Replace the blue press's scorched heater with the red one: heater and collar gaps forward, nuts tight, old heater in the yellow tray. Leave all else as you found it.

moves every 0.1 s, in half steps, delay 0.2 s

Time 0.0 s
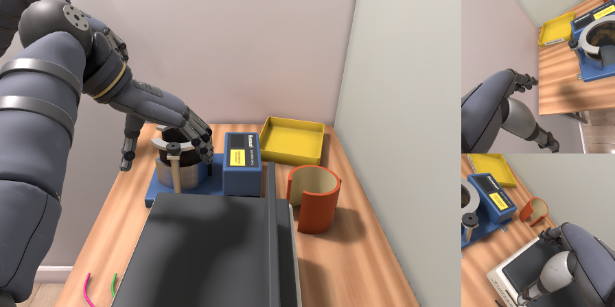C533 R476579363500600500594500534096t515488623i521606624m504606625r487607622l472604602e456559278 L422574457500600500406500466096t515512623i521394624m504394625r487393622l472396602e339575469

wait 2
Li501500500r500511501l500502501
Li502500500m501500500r500542494l502524507
Lm502500500r502564467l506554496
Li502500500r503552448l507562468
Lr502523454l504539454
Lr501504475l502512462
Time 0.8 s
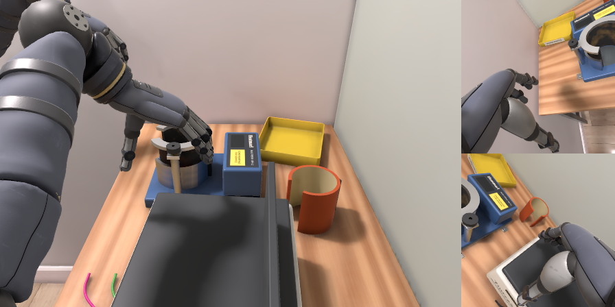C533 R476579363500600500594500534096t515488623i521606624m504606625r487607622l472604602e456559278 L422574457500600500406500466096t515512623i523395624m505394625r488436615l474422609e339575469

hold
Lr500501497
Lr500500498l500500498e489486504
Le472466508
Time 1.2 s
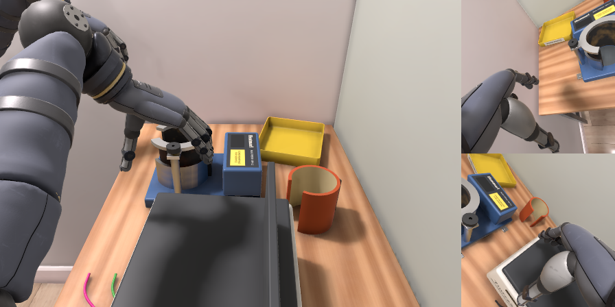C533 R476579363500600500594500534096t515488623i521606624m504606625r487607622l472604602e456559278 L422574457500600500406500466096t515512623i524395624m506394625r490460568l479461562e339575469

Le464454509
L498498499e472454506
Le476458504
Le480462502
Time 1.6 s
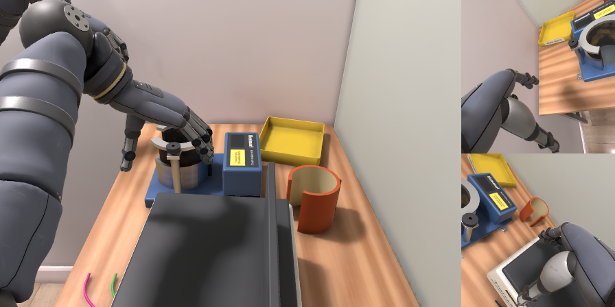C533 R476579363500600500594500534096t515488623i521606624m504606625r487607622l472604602e456559278 L422574457500600500406500466096t515512623i524395624m506394625r490460566l478461560e335569470

Le483468502
Le483470502
Le483474502
Re502498501 Le486474499
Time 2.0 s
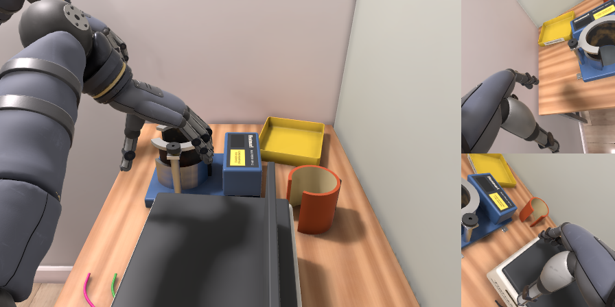C533 R476579363500600500594500534096t515488623i521606624m504606625r487607622l472604602e456559278 L422574457500600500406500466096t515512623i524395624m506394625r490460566l478461560e330561471

Re502500501 Le488476498
Le490480497
Re502498501 Le491482498
Le493482496
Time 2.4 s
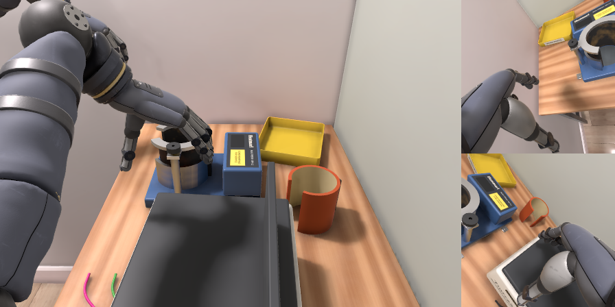C533 R476579363500600500594500534096t515488623i521606624m504606625r487607622l472604602e456559278 L422574457500600500406500466096t515512623i524395624m506394625r490460566l478461560e327556471

Le491484498
Le491484498
Le494484498
L500500500e494484498
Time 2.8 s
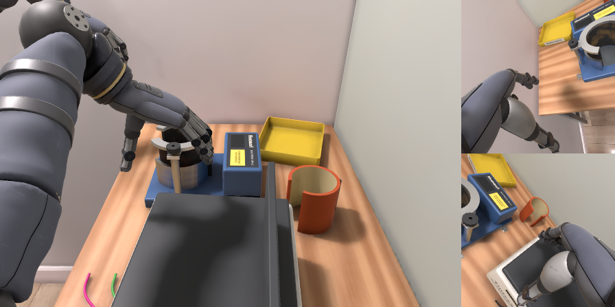C533 R476579363500600500594500534096t515488623i521606624m504606625r487607622l472604602e456559278 L422574457500600500406500466096t515512623i524395624m506394625r490460566l478461560e326552471

Le493478496
hold
Le494488498
hold
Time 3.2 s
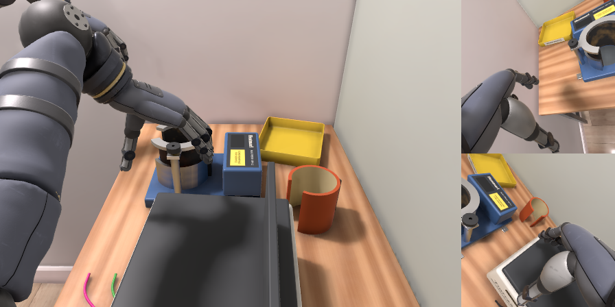C533 R476579363500600500594500534096t515488623i521606624m504606625r487607622l472604602e456559278 L422574457500600500406500466096t515512623i524395624m506394625r490460566l478461560e324548470

hold
hold
R499484504503498497500 L499500492500510500500t500493501i500510501m500508500
R498468512508498494500 L498500480500524500500t500488501i500515501m500512500
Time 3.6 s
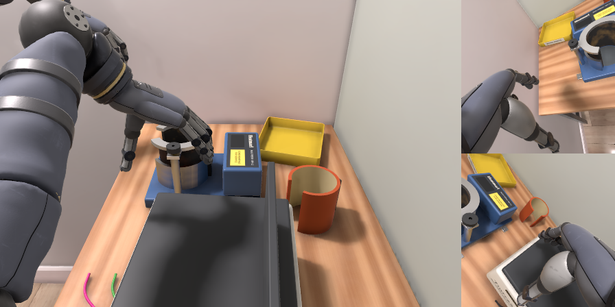C533 R476579363500600500594500534096t515488623i521606624m504606625r487607622l472604602e456559278 L422574457500600500406500466096t515512623i524395624m506394625r490460566l478461560e324546470

R496448517515496489500 L495500462500546500500t500488501i500514500m500512500
R492436522517494486500 L493502445500566500500t500487500i500511500m500512500
R492430522517494486500 L492502431500582500500t500488500i500512500m500512500
R491432521517494486500 L493502424500590500500t500487500i500513500m500512500e513488500
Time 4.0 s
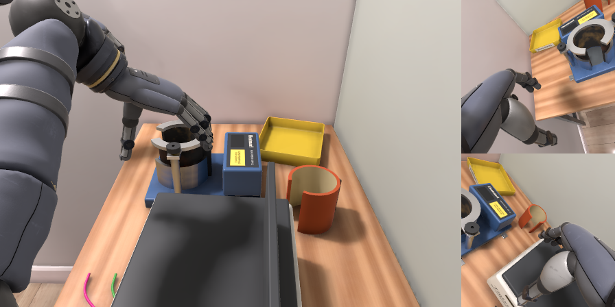C533 R476571366506600507593492536096t515488623i521606624m504606625r487607622l472604602e456555279 L422574452500600500401500489078t515500624i524410625m506406625r490460566l478461560e323548470

R492444516515494489500 L494502420500594500500t500487500i500510500m500512500
R494460511512496492500 L495500421498594499500t500496500m500505500
R498480506 L494502428497588500500t500497500m500505500
L495502437499576502500t500497500m500503500
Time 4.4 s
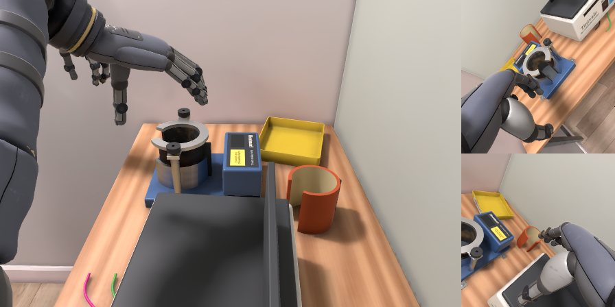C533 R475559370514597518590480538096t515488623i521606624m504606625r487607622l472604602e456552280 L420575438500600501411500545051t515487624i524423625m506419625r490460566l478461560e326546470

R500500500 L495502452500556500500t500493499i500504499m500504499r500500499l501500499
L496500471500536500500t500498500i499500500m500501500r500499500l501500500
L497500487i500499500
L498500496499504502500r500500501
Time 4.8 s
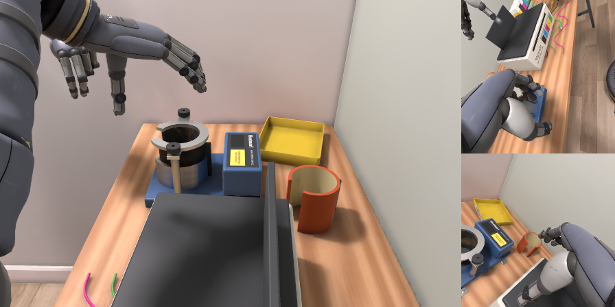C533 R474556371515597520590478538096t515488623i521606624m504606625r487607622l472604602e456551280 L419575424500600501447500585042t515482624i524425625m506424625r490460566l478461560e336543470

hold
hold
B501500499
B507500490
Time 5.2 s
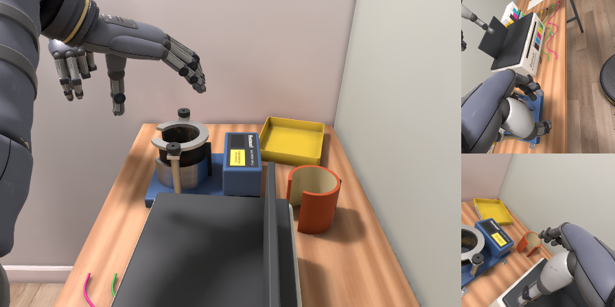C533 R474556371515597520590478538096t515488623i521606624m504606625r487607622l472604602e456551280 L419575423500600500454500589043t515482624i524425625m506424625r490460566l479461560e338542470

B518500474
R507502498 L506502499500500500500 B531499456
L513504497 B541498442
B546497436
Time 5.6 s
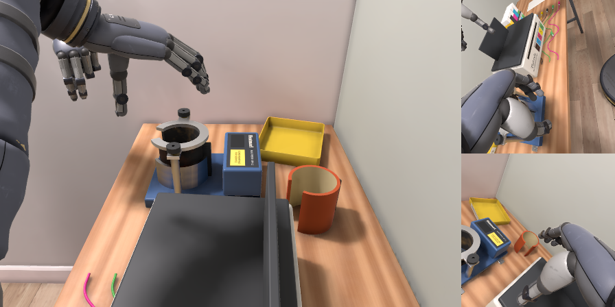C533 R479555366517597519591477534096t515488623i521606624m504606625r487607622l472604602e459551274 L427575420500600500458500591043t515482624i524425625m506424625r490460566l479461560e354542472

R504502495500500500500 L505500497 B545497437
B540498445
B531499458
R493496502 B519499474
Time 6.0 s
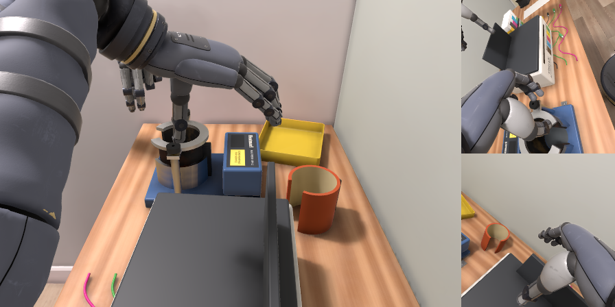C533 R502557346519597516596478518096t515488623i521606624m504606625r487607622l472604602e464551261 L459575409500600500473500596043t515482624i524425625m506424625r490460566l479461560e388542472

R493496505 L495498503
L492496504
R492496504
hold
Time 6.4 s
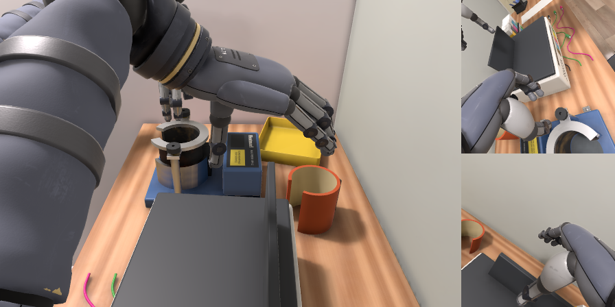C533 R511556335521597515597478510096t515488623i521606624m504606625r487607622l472604602e466551253 L474575400499600500482500598043t515482624i524425625m506424625r490460566l479461560e409542470

hold
R504502498
hold
hold
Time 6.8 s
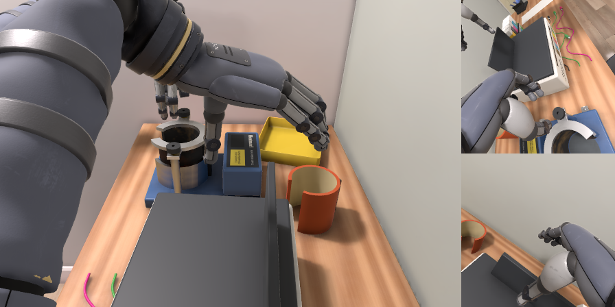C533 R510556335521597515597478510096t515488623i521606624m504606625r487607622l472604602e466551253 L473575401500600500482500598043t515482624i524425625m506424625r490460566l479461560e408542470

hold
hold
L501506498500508500500
L500514497500518500500
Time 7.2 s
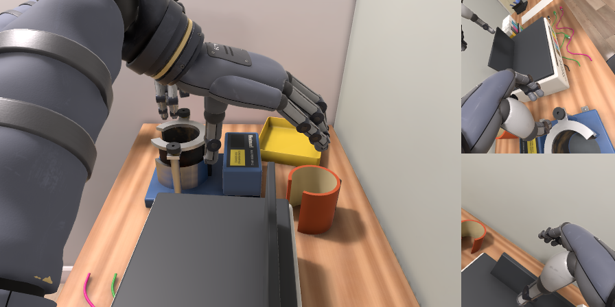C533 R510556335521597515597477510096t515488623i521606624m504606625r487607622l472604602e466551253 L472575401500600500482500598043t515482624i524425625m506424625r490460566l479461560e409542470

L500526497500534500500
L501536496500548500500
L504544495500554500500
L502542494500552500500
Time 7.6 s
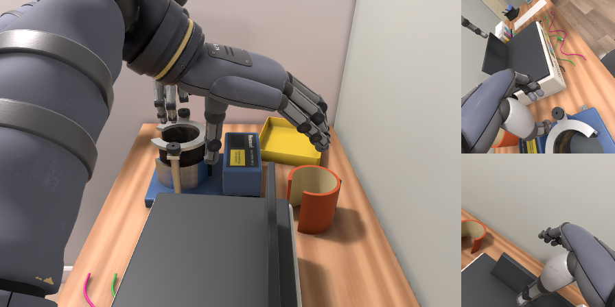C533 R510556335521597515597477510096t515488623i521606624m504606625r487607622l472604602e466551253 L472578401500600500495500600043t515482624i524425625m506424625r490460566l479461560e411543469

L501532496500540500500e530500486
L500518497500526500500
L498508499500512500500
hold
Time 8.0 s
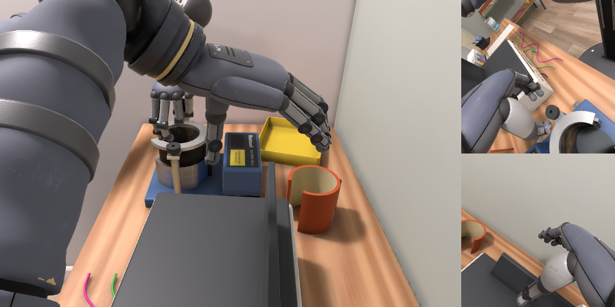C533 R510556335521597515597478510096t515488623i521606624m504606625r487607622l472604602e466551253 L473586400500600500530500595043t515482624i524425625m506424625r490460566l479461560e420544466

hold
hold
L500504500500510500500t500496500i500501500m500502500
L499508502500522500500t501486498i499506499m500506498r500500498l500500498
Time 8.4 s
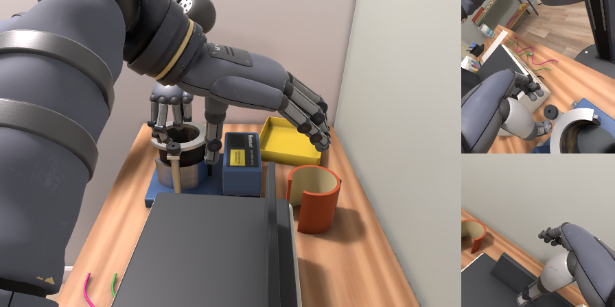C533 R510556335521597515597478510096t515488623i521606624m504606625r487607622l472604602e466551253 L473587400500600500535500594043t515482624i524425625m506424625r490460566l479461560e421544465

L499516502500540500500t500495500i500502500m500502500r500500499l500500499
L500524500500552500500t501486497i499508499m500507498r500499498l500500498
L500526500500548500500t499506501i500499501m500499501r500500501l500500501
L500524500501536498500t500500501i500502501m500502501e524498483
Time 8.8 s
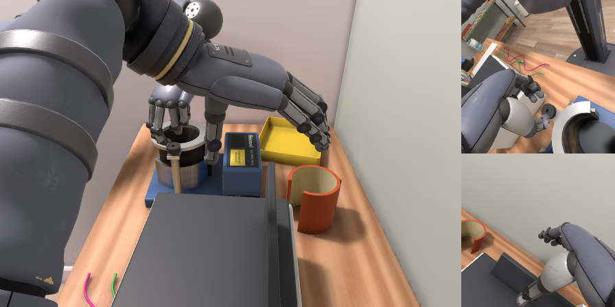C533 R510556335521597515597477510096t515488623i521606624m504606625r487607622l472604602e466551253 L473590400500600499555500584031t515474624i523428625m506428625r490460565l479461559e424545463

L497522500501520498500t499501501i501503500m500502501e512500492
L497520500i501505500m500504500e505504497
L500514500t500501500i500506500m500505500
Li500505500m500505500
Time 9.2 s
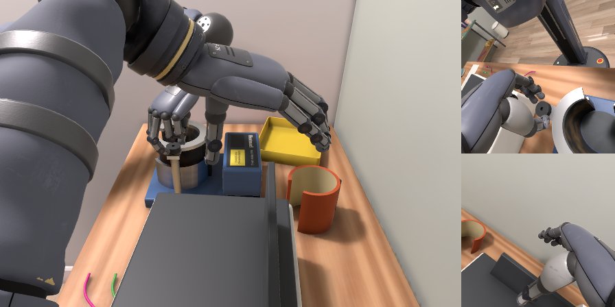C533 R510556335521597515597477510096t515488623i521606624m504606625r487607622l472604602e466551253 L473595400501600500572500570027t515474624i524433625m506432625r490460566l479461560e430546460

Li500506500m500505500
Li500501500m500505500
L500500500500496500500t501483496i499508498m500506498r500500499l500500499
L502500501500484500500t503467488i497515494m500512494r500500497l500500497
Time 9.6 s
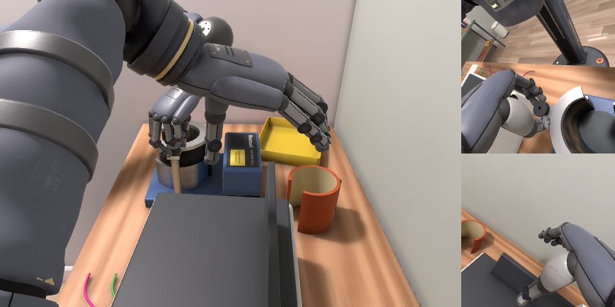C533 R510556335521597515597477510096t515488623i521606624m504606625r487607622l472604602e466551253 L473596400500600500572500570024t515476625i524437626m506436626r490460566l479461560e430546460

L502500501500466500500t505458481i497520491m499517490l501500497
L500500500500434500500t504465485i497517493m499516492r500500497
L498500499500404500500t504469488i497517494r500500497l501499497e426502543
L500498500500390500500t503472490i496515495m500514494
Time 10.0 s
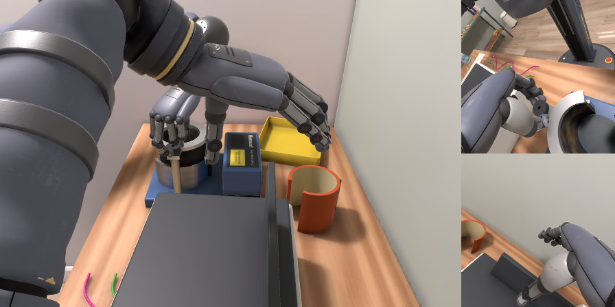C533 R510556335521597515597478510096t515488623i521606624m504606625r487607622l472604602e466551253 L473596400500600500558500582019t515471624i525438625m505437625r490460563l479461557e427547461

L500498500498394499500t503475492i497513496m501512496r500500497
L500500500498418499500t502479493i498511496m501510496r500500497l500500498
L500500500498448499500t502483495i499510497m500509497l500500498
L500500500500474500500t502486496i499508497m499508497r500499497l500500498
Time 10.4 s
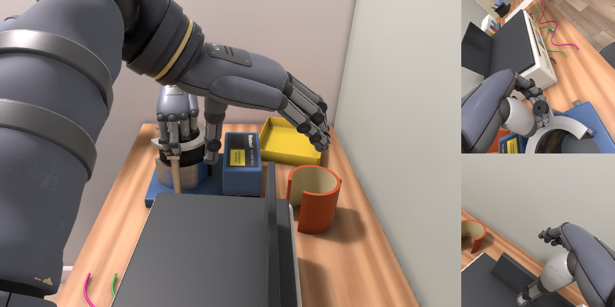C533 R510556335521597515597478510096t515488623i521606624m504606625r487607622l472604602e466551253 L472596400500600500486500599020t515472624i524438626m506436625r490460560l479460554e411548470

L500500500500492500500t502488497i498507498m499507497l500499498
hold
Lr499499499
L502500501t503485496i498508498m500508497l500499499
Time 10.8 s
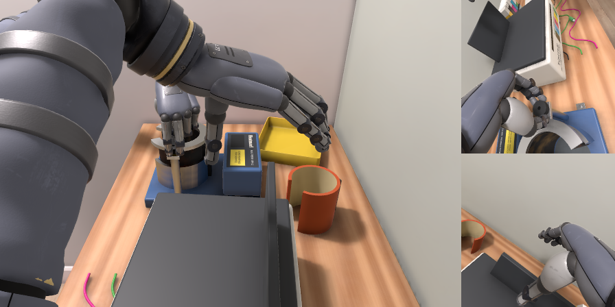C533 R510556335521597515597478510096t515488623i521606624m504606625r487607622l472604602e466551253 L472596400500600500470500595021t514472624i524438625m506436625r491459557l479459552e406549472

Lt503484495i498509497m500509496r499498499
Lt501492498i499505498m500505498r500499500
L502500501500498500500t499500500i501500500m499500500r501501500l500501501
Lt499502500i500499500m500498500
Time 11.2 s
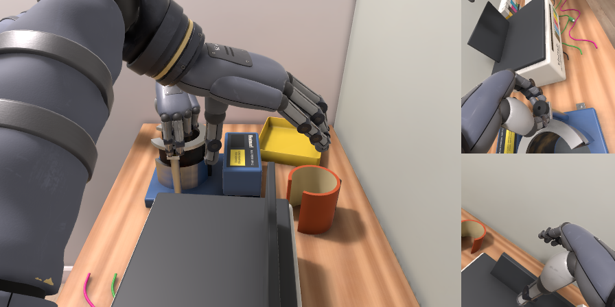C533 R510556335521597515597477510096t515488623i521606624m504606625r487607622l472604602e466551253 L473596400500600500470500595021t515472624i524437626m506436625r490458556l478458551e406549472

L501500498t499503500i500497500m500497500
L499500494t500501500i499499500m500499500
L493500489t500502500i500498500m500498500
L488500477500504500500t500503500i500495500m500496500r500501502l501501502
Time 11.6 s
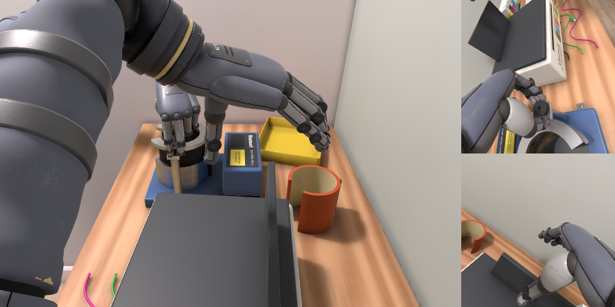C533 R510556335521597515597477510096t515488623i521606624m504606625r487607622l472604602e466551253 L473596399500600500469500595027t514476624i524435626m506433625r491459556l478459552e406549472

L483500458500512500500t501503500r499499505l501501504
L495500449500516500500m501498500r499501505l500501503e538484485
L518500450500518500500t502495500e556482476
L537498471500520500500t499492499r500499504l500500503e553486476
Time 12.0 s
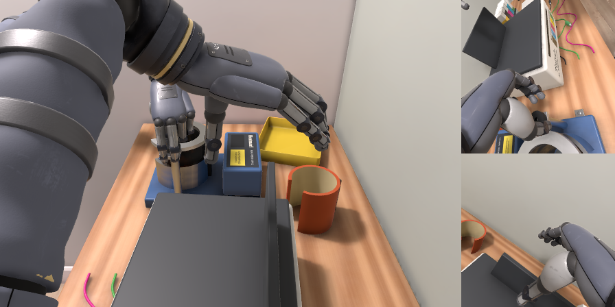C533 R510556336521597514597477510096t515488623i521606624m504606625r487607622l472604602e466551253 L470596394500600500475500597039t515484625i524430626m506430625r490459560l479460554e408549471

L545500506500520500500t494492499r500499504
L529502540500520500500t491497499
L503504559500520500500t492503500l501500502
L476502555500520500500t495508501r500501501
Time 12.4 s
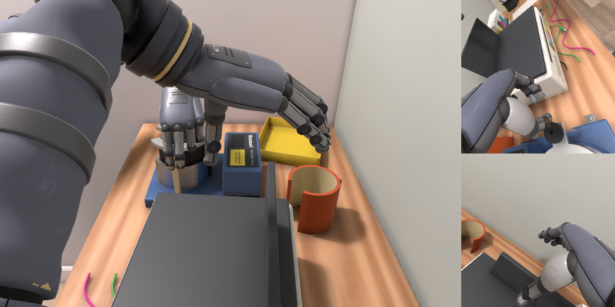C533 R510556334521597515597478510096t515488623i521606624m504606625r487607622l472604602e466551253 L477596391500600500490500599025t516469623i524430626m507430625r490459565l478460558e418546467

L453502532500520500500t500510502
L450502495499520502500t504508502
L463500460499518502500t506504501
L489498444500518500500t506500501e538488482
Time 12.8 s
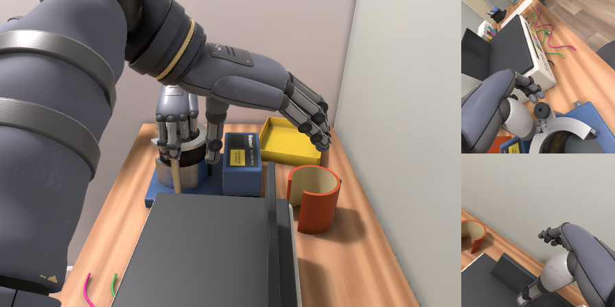C533 R510556336521597514597478510096t515488623i521606624m504606625r487607622l472604602e466551253 L471596399501600500502500600034t509478624i524430626m507430625r490460566l479461559e413548469

L515500450500520500500t504495500e553482474
L534500474500520500500t499491499
L546500507500520500500t493492499
L538502539500518500500t491498500
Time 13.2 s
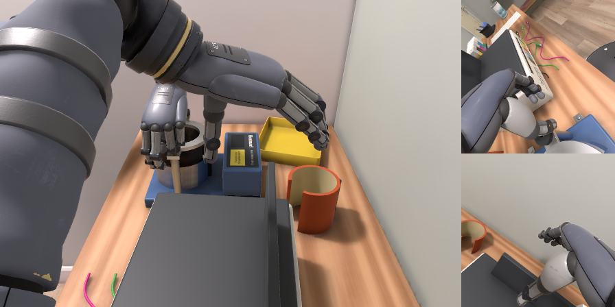C533 R510556335521597515597477510096t515488623i521606624m504606625r487607622l472604602e466551253 L470596389500600500517500598033t524477624i524430626m507430625r490460566l479461559e421546465

L515504561500518500500t490506501
L486504558500520500500t494512502
L460504537500520500500t500516503
R496498505 L448502501500518500500t506512502
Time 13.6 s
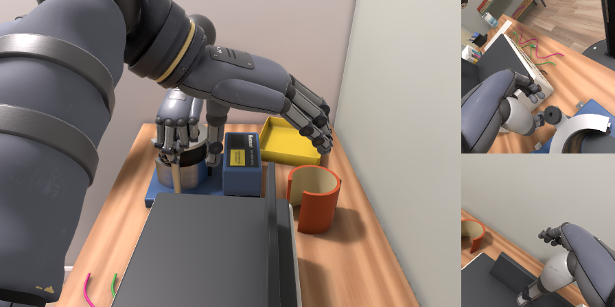C533 R511556335521597515597478510096t515488623i521606624m504606625r487607622l472604602e466551253 L474596397500600500531500595027t506471623i524430626m507430625r490460566l479461559e421548465

R497498500 L455500466500518500500t508505501
R499500494 L481498448500520500500t507500500e530490483
L511500449500520500500t504493500e547482471
L534500474500518500500t498490499e549490468
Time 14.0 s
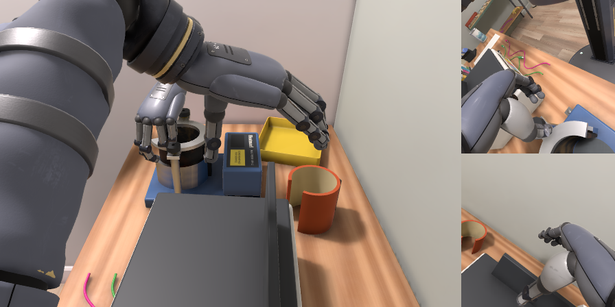C533 R510556336521597514597477510096t515488623i521606624m504606625r487607622l472604602e466551254 L465596393500600500544500590044t519489625i524430626m507430625r490460566l479461559e421548465

L551500508500520500500t493491500e539498475
L546502535500520500500t491499500
L524504559500520500500t490508502
L493506559500520500500t493516503
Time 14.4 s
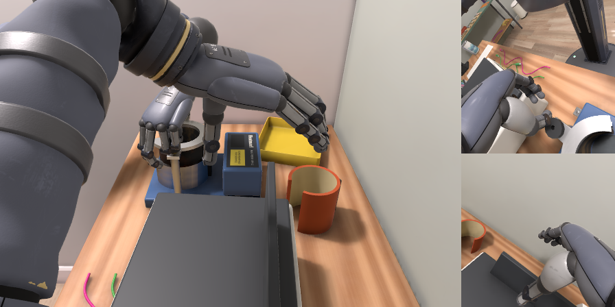C533 R510556334521597515597477510096t515488623i521606624m504606625r487607622l472604602e466551253 L471595391500600500554500584021t520466622i524430626m507430625r490460566l479461559e428546461

R498498509 L463504542500518500500t500520504
L446504510502518501500t508514502
L449502474502518501500t511505501
R499500494 L474500453500518500500t509497500e520490485
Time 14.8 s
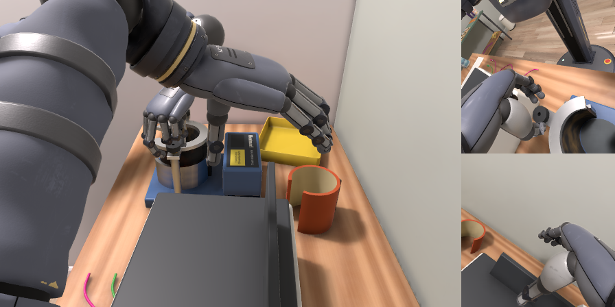C533 R510556335521597515597478510096t515488623i521606624m504606625r487607622l472604602e466551253 L469595399501600500566500576040t506484624i524430626m507430625r490460566l479461559e426547462

L504500451499518502500t504490500
L531500469499518502500t496487500
R503500497 L550500492500518500500t490488500
L554502519500518500500t487497500
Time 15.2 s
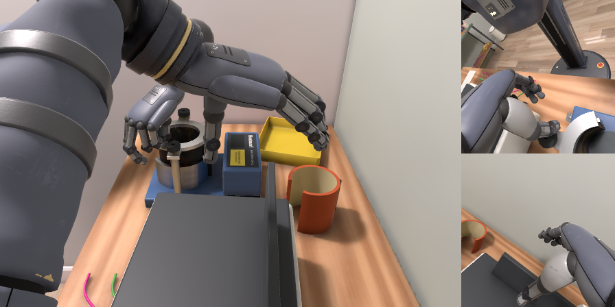C533 R510556336521597515597477510096t515488623i521606624m504606625r487607622l472604602e466551254 L465595392500600500575500566033t529478624i524430626m507430625r490460566l479461559e431546459

L541504544500518500500t489507501
L514504555500516500500t494511501
L481502552500516500500t499509501
R496498505 L475500534498512499500e479494516
